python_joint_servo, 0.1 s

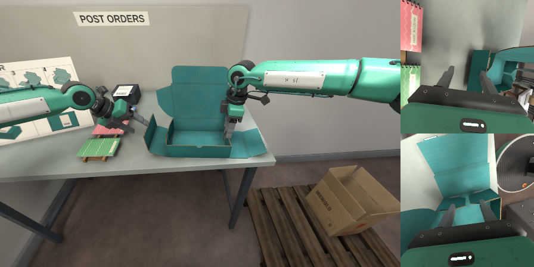R joints 109 28 -108 93 -70 77 -29, 607 -94 78, -2 9 -100, -100 2 3, 59. L joints 112 62 -113 110 107 -47 48, 607 248 85, 34 -50 -80, 1 -85 53, 63. Torso joints 516. Base. Head 1 41. Camera 137 3 465, 75 1 -66, 2 -100 0
right.servo_j([1.905, 0.495, -1.884, 1.622, -1.216, 1.345, -0.505])
right.gripper.move(0.059)
left.servo_j([1.950, 1.089, -1.973, 1.919, 1.859, -0.822, 0.830])
left.gripper.move(0.063)
torso.move(0.516)
base.move(0.000, 0.000, 0.000)
head.move(0.020, 0.717)

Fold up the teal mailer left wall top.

right.servo_j([1.891, 0.491, -1.893, 1.619, -1.219, 1.341, -0.508])
left.servo_j([1.898, 1.069, -1.943, 1.923, 1.934, -0.707, 0.826])
left.gripper.move(0.067)
torso.move(0.517)
